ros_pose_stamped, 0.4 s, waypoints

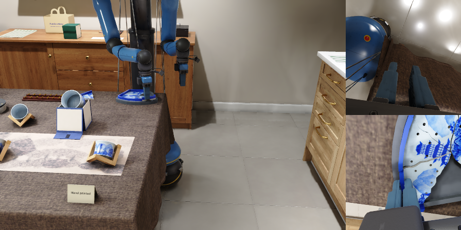R 442 115 820, 2 3 -100, -94 -35 -3, 6. L 305 300 857, 0 0 -100, 98 21 0, 22. Base. Camera 2149 398 1515, -90 -7 -42, -8 100 0
right_pose: {position: {x: 0.4423, y: 0.1147, z: 0.8204}, orientation: {x: -0.822, y: 0.568, z: 0.002, w: 0.020}}
right_gripper: {position: 0.0058}
left_pose: {position: {x: 0.3048, y: 0.3002, z: 0.8572}, orientation: {x: 0.628, y: 0.779, z: 0.000, w: 0.001}}
left_gripper: {position: 0.0222}
base: {forward: 0.0000, left: 0.0000, turn_left: 0.000}

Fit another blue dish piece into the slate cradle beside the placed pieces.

right_pose: {position: {x: 0.4429, y: 0.1135, z: 0.8175}, orientation: {x: -0.820, y: 0.572, z: 0.003, w: 0.012}}
right_gripper: {position: 0.0000}
left_pose: {position: {x: 0.3050, y: 0.3002, z: 0.8571}, orientation: {x: 0.628, y: 0.779, z: 0.000, w: 0.001}}
